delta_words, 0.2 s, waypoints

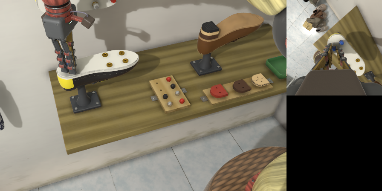R -207 593 686, 0 100 0, 28 0 96, 14. Camera 787, 1 72 69, 100 -1 0

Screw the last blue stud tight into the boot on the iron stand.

R left 1 away 1 cw 30 close 4
